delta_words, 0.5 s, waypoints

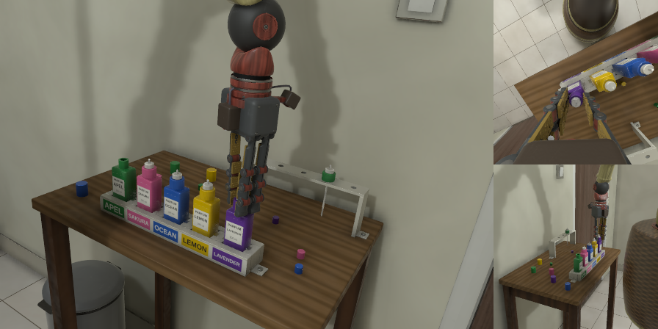R 17 306 602, 0 100 0, -58 0 82, 31. Base. Camera 433, 3 38 93, 100 -9 0

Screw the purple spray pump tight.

R right 1 away 1 cw 4 open 5
